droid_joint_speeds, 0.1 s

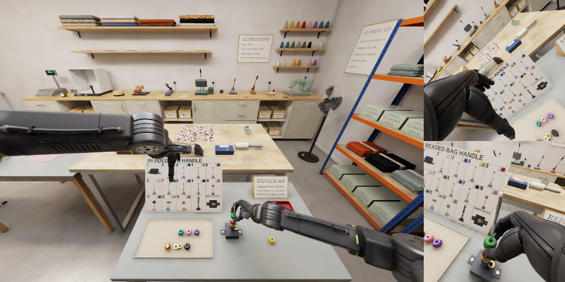R joints 54 52 -85 108 29 -36 89, 509 -110 141, 0 50 -86, 100 0 0, 23, tips 13 21 105, 20 57 106, 5 57 106, -8 34 55, -18 33 50. L joints 127 40 -113 118 78 -70 80, 502 112 424, 0 0 -100, -100 0 0, 81, tips 13 10 103, 18 -89 104, 3 -90 105, -11 -90 102, -24 -88 86. Torso joints 821. Base. Camera 144 -2 735, 86 -2 -51, -2 -100 0

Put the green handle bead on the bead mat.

[0.30, 0.14, 0.07, 0.36, 0.37, -0.32, -0.10, 0.93, 0.008, 0.063, -0.017, -0.001, -0.026, -0.010, 0.000, -0.027, -0.016, 0.000, 0.000, -0.020, -0.001, 0.000, -0.018, 0.00, 0.00, 0.00, 0.00, 0.00, 0.00, 0.00, 0.00, 0.000, 0.000, 0.000, 0.000, 0.000, 0.000, 0.000, 0.000, 0.000, 0.000, 0.000, 0.000, 0.000, 0.000, 0.000, 0.000, 0.000, 0.000, 0.00]
